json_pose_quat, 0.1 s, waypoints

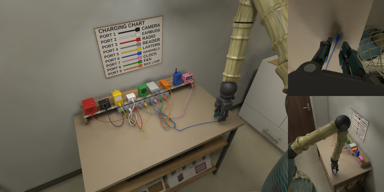R 188 -584 43, -4 0 -100, -41 91 1, 31. Base. Camera 477 211 852, 18 -74 -64, -98 -19 -5
{"arm": {"position": [0.188, -0.584, 0.043], "rotation": [0.018, 0.212, -0.977, -0.003], "gripper": 0.031}, "base": [0.000, 0.000, 0.000]}

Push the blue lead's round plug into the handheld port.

{"arm": {"position": [0.188, -0.584, 0.039], "rotation": [0.016, 0.215, -0.976, -0.003]}}
